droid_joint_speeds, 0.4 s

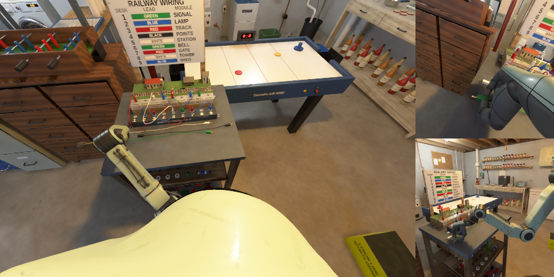R joints -59 22 103 -14 -84 43, 436 543 11, -4 31 -95, 95 30 6, 0, tips 22 42 128, 24 68 131, 8 52 80, -13 49 72. Torso joints 548. Base. Camera 101 15 668, 57 12 -81, 20 -98 0

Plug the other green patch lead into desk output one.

[-0.15, 0.34, -0.05, -0.52, -0.47, -0.57, 1.00, 0.000, 0.000, 0.000, -0.001, -0.003, 0.000, 0.000, 0.001, -0.004, 0.000, 0.001, -0.005, 0.000, 0.000, 0.000, 0.000]
